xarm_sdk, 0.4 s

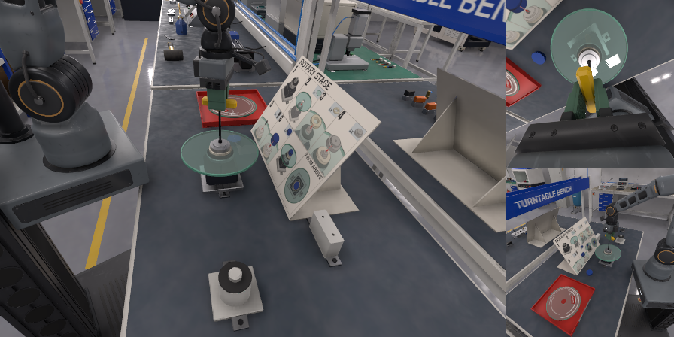R 350 -175 235, 0 -1 -100, -70 -71 1, 17. Base. Camera 51 -678 511, 50 60 -63, 80 -60 6
arm.set_servo_cartesian([349.8, -175.1, 235.1, 179.7, -0.4, -44.5])
arm.set_gripper_position(156)
base.move(0.0, 0.0, 0.0)

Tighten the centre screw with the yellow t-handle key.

arm.set_servo_cartesian([351.1, -174.5, 233.9, 180.1, -0.2, -93.4])
arm.set_gripper_position(4)
